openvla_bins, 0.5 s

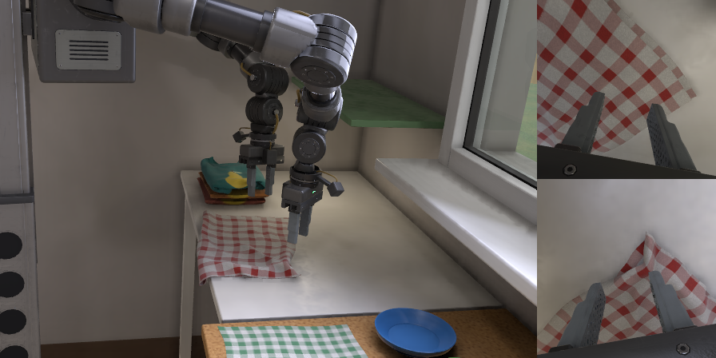R 66 122 1380, -10 94 32, -49 23 -84, 44. L -22 31 1610, -5 98 18, 81 -6 58, 44. Base. Camera 1386, 8 -94 -32

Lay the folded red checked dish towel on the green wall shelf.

129 116 158 132 97 115 102 92 133 101 134 68 116 101 128 128 128
